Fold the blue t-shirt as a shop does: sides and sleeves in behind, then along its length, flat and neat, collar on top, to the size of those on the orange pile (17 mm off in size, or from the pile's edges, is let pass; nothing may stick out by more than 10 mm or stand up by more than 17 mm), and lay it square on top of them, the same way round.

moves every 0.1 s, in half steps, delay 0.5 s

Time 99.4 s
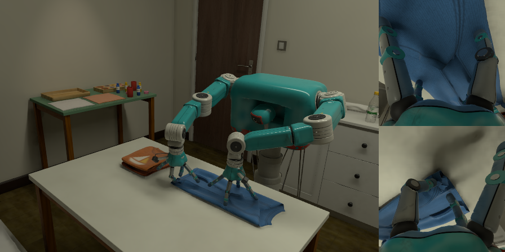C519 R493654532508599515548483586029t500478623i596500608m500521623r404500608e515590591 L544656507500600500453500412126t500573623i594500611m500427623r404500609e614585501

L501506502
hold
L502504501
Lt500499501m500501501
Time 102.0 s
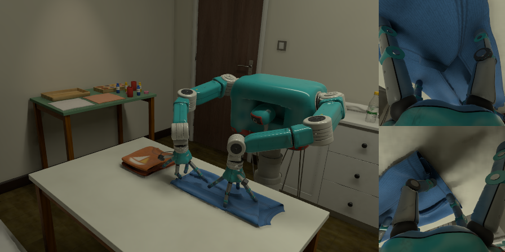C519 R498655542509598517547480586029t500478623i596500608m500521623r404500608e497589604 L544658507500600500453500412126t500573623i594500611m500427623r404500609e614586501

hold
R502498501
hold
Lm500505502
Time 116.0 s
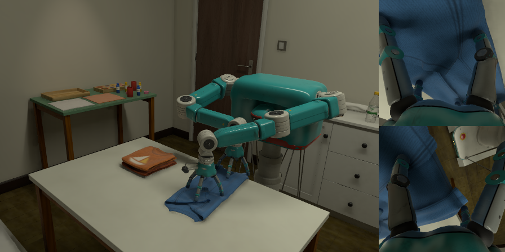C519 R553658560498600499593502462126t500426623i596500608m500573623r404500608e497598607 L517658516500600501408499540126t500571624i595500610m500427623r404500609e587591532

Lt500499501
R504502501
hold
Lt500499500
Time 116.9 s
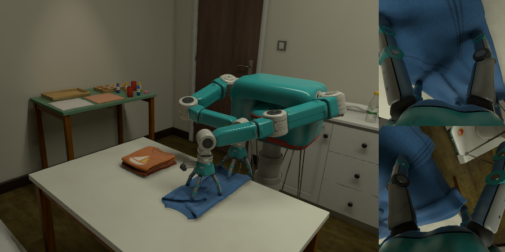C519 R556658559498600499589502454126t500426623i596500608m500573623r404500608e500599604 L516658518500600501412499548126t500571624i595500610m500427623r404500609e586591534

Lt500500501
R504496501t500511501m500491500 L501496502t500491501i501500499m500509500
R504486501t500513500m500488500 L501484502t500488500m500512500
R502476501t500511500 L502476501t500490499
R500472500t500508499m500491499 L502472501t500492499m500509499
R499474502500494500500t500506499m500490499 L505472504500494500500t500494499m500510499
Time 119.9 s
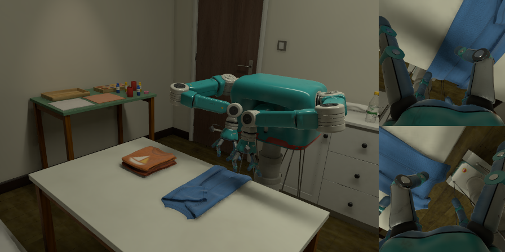C519 R545646576484597482580523555064t500461624i596500608m500539623r407500612e488584615 L558642533488598486419482444064t500538623i594500610m500461623r407500611e620573497

R502500501496482505500 L515504529492484506500r496500496
R502500501496484505500 L514506531492484506500
R502500501495484505500 L510508530494484507500
R501502498495484505500 L508508529494484507500e466506524
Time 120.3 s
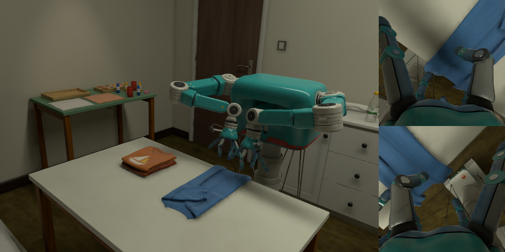C519 R545646576483595474565531569064t500461624i596500608m500539623r409500613e487582616 L563642539485596478435473429064t500538623i594500610m500461623r408500612e619573498

R501502498496484505500 L508510529492484506500
R502502499496484505500 L505510528492484506500
R504502495495482505500 L502512530494482507500
R503502497496486505500 L502510523495486505500
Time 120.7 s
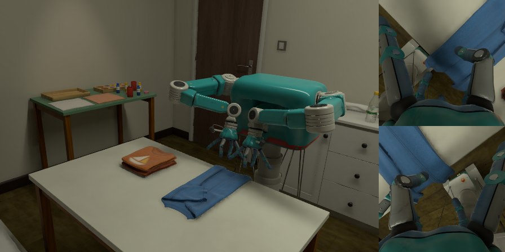C519 R545646576483594470556535575064t500461624i596500608m500539623r410500614e487582617 L566643545483594471444467424064t500538623i594500610m500461623r408500612e614575501

R502500501
hold
hold
hold
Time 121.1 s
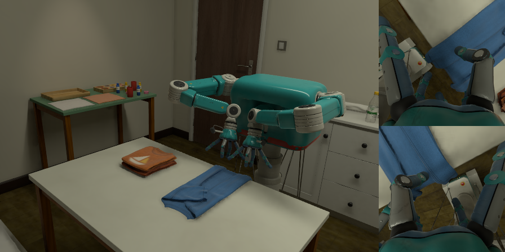C519 R545647575483592464543540581064t500461624i596500608m500539623r410500614e486582617 L567646551483591463458459419064t500538623i594500610m500461623r408500612e606577506

R500502500502500499500 L499502502504500499500
R500506500505500497500 L499508502507500498500
R498510501507500496500 L499512502509500496500
R497512503510500494500 L499514504510500494500
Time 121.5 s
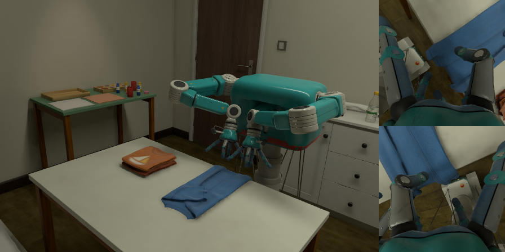C519 R545648575483591462539542582064t500461624i596500608m500539623r410500614e487582617 L568647553483590461462457418064t500538623i594500610m500461623r408500612e603579509

R498514501512500495500 L499516504512500495500
R498514501512500495500 L499518504514500496500
R498516501512500495500 L499518504514500496500
R495516503512500495500 L499518504512500495500
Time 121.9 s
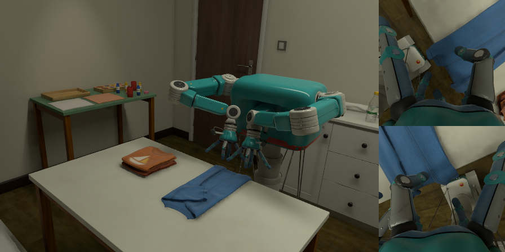C519 R545649575485592464539539583064t500461624i596500608m500539623r410500614e486582617 L567649553484592464461461417064t500538623i594500610m500461623r408500612e603580509

R495514503512498495500 L499518504512500495500
R498514501511498497500 L499514504512500495500
R499512502509500496500 L497512503509500496500
R499508502507500498500 L499510504507500498500
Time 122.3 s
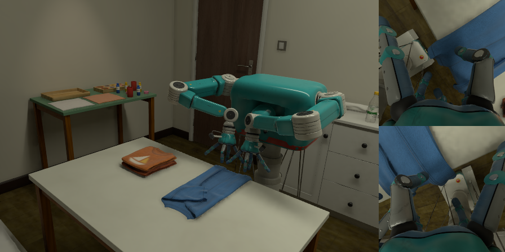C519 R545653575489596473541530586064t500461624i596500608m500539623r410500614e486583618 L567653554488596473460471413064t500538623i594500610m500461623r408500612e606583507

R498502501504500499500 L501504502504500499500
hold
hold
hold
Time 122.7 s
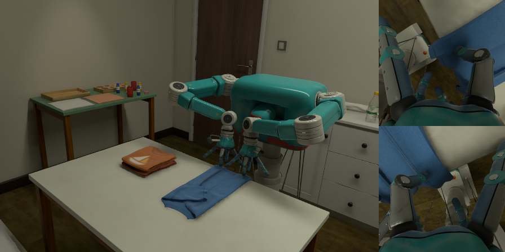C519 R544657576492598481541520589064t500461624i596500608m500539623r410500614e486584619 L566657555492598482459480411064t500538623i594500610m500461623r408500612e608587505

R501498502 L500498500
R502500501 L500500500
hold
R500500500 L502500501
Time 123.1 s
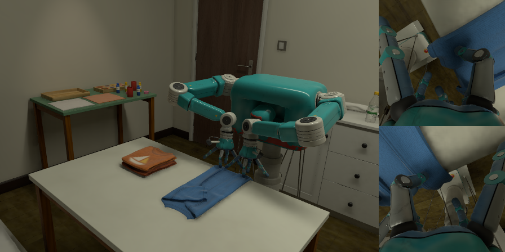C519 R543658576493598484541517590064t500461624i596500608m500539623r410500614e486585619 L566658555493598484459483411064t500538623i594500610m500461623r408500612e609589505

L502500501
R501500502 L502500501
R502502501 L499502502
hold
R500500500 L502500501
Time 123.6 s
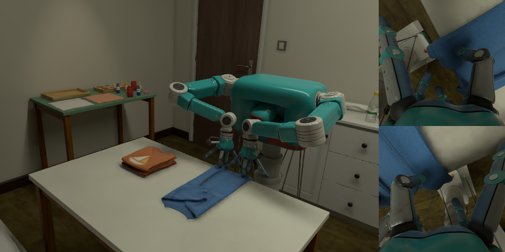C519 R544658576493598484541517589064t500461624i596500608m500539623r410500614e486585618 L566659555493598484459483411064t500538623i594500610m500461623r408500612e609589505

Rt500500499 L502500501t500501501
R500500500
R502502501
L500500500
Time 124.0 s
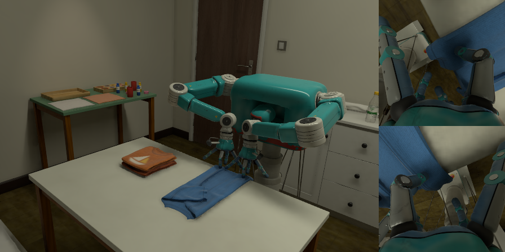C519 R544659576493598484541517589064t500461624i596500608m500539623r410500614e486585618 L566659555493598484459483411064t500538623i594500610m500461623r408500612e609589505

Lt500501500
hold
hold
hold
R500498500 L500500500
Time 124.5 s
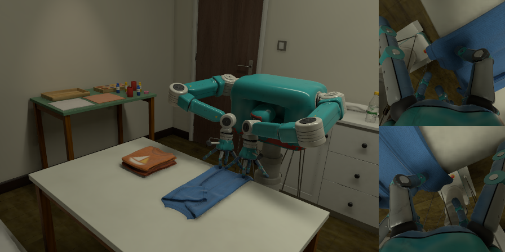C519 R543659575493598484541518589064t500461623i596500608m500539623r410500614e486586618 L566659555492598484459482411064t500538623i594500610m500461623r408500612e609589505

R498500499t500501501 L499500498
R499500498 L497500497
R497500497t500500501 L497500495
R497500497 L497500495
R495500496 L495500495
R495500495t500498501 L493498494
R495500495 L494498492
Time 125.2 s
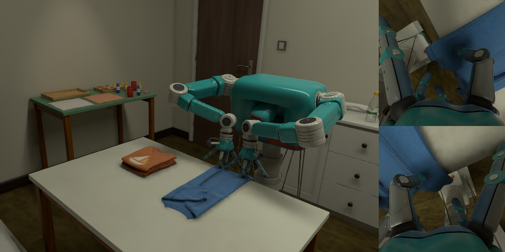C519 R543659575493598484541518589064t500462623i596500608m500539623r410500614e486586618 L566659555492598484459482411064t500538623i594500610m500461623r408500612e609589505

R495500495 L494500492t500502501
R493500494t500497500 L496500493
R493500494 L496498493
R495498496 L494500492
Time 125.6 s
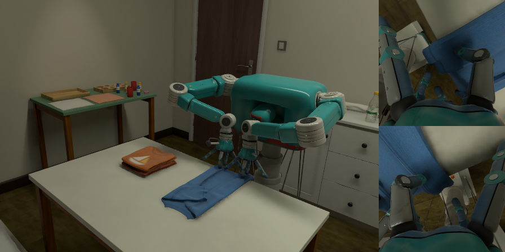C519 R543659575493598483541518590062t500463623i596500608m500539623r410500614e486586619 L565659554492598484459482411064t500538623i594500610m500461623r408500612e609589505

R495498496 L495500495t500501500
R495500495 L497498495
L495500495
R499498498 L495500495
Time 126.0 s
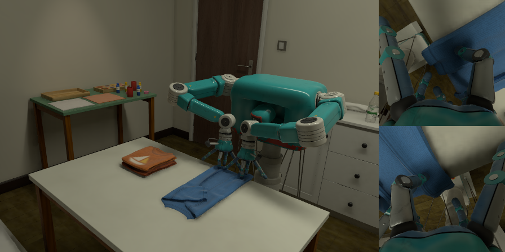C519 R542659573493598483541518589063t500462624i596500608m500539623r410500614e486585619 L564659553492598484459482411064t500539623i594500610m500461623r408500612e610589504

Lt500501500
hold
hold
Rt500500501 Lt500501500
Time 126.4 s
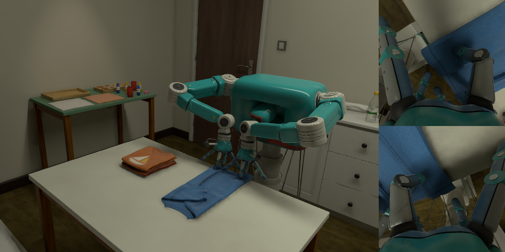C519 R541659572493598484541518589065t500461623i596500608m500539623r410500614e485585619 L563659551492598484459482411064t500539623i594500610m500461623r408500612e610589504

R500496500498500499500t500500501 L500496500
R500492500498500501500t500501500 L500492500498500501500
R501490502495500503500 L501488502496500501500
R503488503495500503500t500500499 L503488503494500500500t500499500
R503490503495500503500 L501490502493500502500t500499500
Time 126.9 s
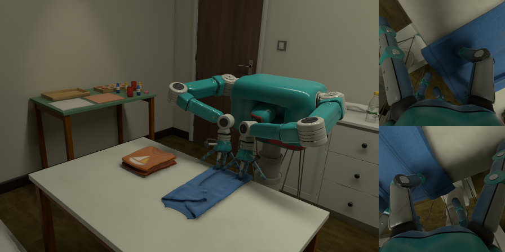C519 R540659572493598484541518589065t500461623i596500608m500539623r410500614e485585619 L562659551492598484459482411064t500539623i594500610m500461623r408500612e610589504

R503492503495500503500 L501492502495500503500
R503496503493500504500 L503494505493500504500
R503498503490500506500 L505496505490500506500
R505498505488500505500 L505498505488500505500
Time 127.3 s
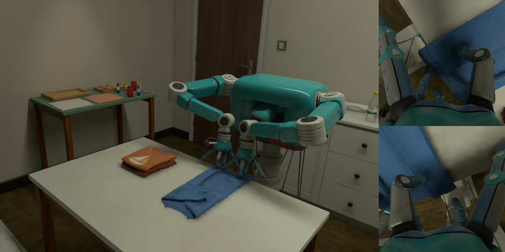C519 R540658572492598481541521589064t500462623i596500608m500539623r410500614e485584619 L562658551492598482459480411065t500540623i594500610m500461623r408500612e610588504

R505498504486500506500 L507500506486500506500
R507500504486500506500 L507500506486500506500
R509502505488500507500 L509500507486500506500
R507502504488500507500 L510502507486500504500
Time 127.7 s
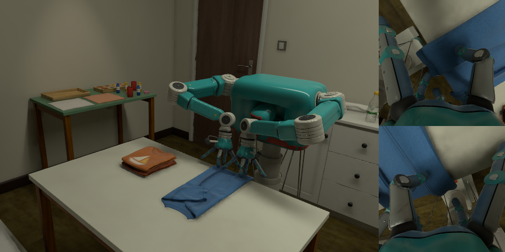C519 R541657572489597476540526588064t500461623i596500608m500539623r410500614e485584619 L563657551489597476460474412064t500539623i595500610m500461623r408500612e608587505

R509502505486500504500 L510504507486500504500
R509504505486500504500 L510506507488500507500
R509508505488500507500 L510508509488500507500
R508506502490500506500 L510506507491500504500
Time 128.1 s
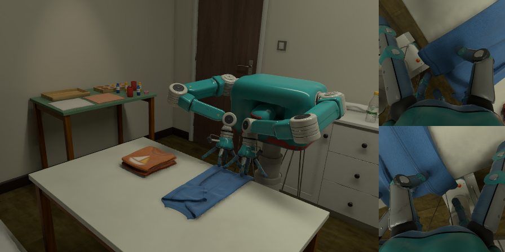C519 R542657573485593467539537584064t500461623i596500608m500539623r410500614e486586619 L564657552485593467461464415064t500539623i595500610m500461623r408500612e605587508

L505500504495500503500
R501498502 L502498501498500501500
hold
hold
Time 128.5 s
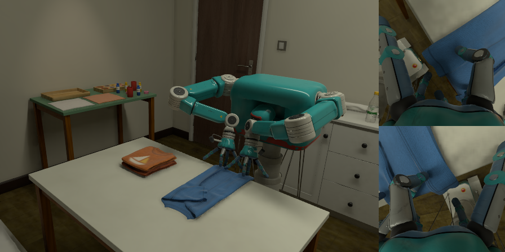C519 R543658573481588457537547580064t500461623i596500608m500539623r410500614e487590618 L566659553481589458463454419064t500539623i595500610m500461623r408500612e602588511

R501494504505500497500
R500490506510500494500
R500492506512500495500
R500494506514500494500
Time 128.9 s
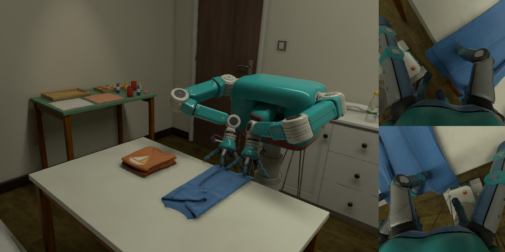C519 R544659573479587455536550579064t500461623i596500608m500539623r410500614e488592617 L567660553479587455464450421064t500539623i595500610m500461623r408500612e600589513

R500494506514500494500
R500496506514500494500
R500496506514500496500
R499496504512500495500
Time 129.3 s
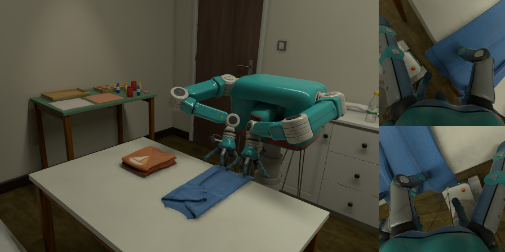C519 R544658574481589459538545581064t500461623i596500608m500539623r410500614e487591618 L567660553479587455464450421064t500539623i595500610m500461623r408500612e600589513

R499498502510500494500
R501500504510500494500
R501504504507500496500
R499504502507500498500
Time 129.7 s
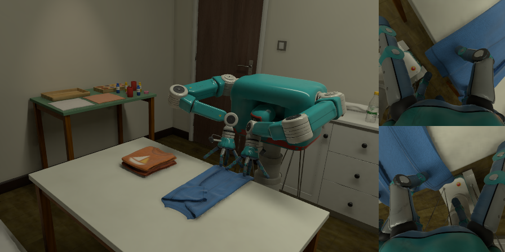C519 R544658576486594469539534585064t500461623i596500608m500539623r410500614e486588618 L567660553479587455464450421064t500539623i595500610m500461623r408500612e600589513

R499502502
hold
hold
hold
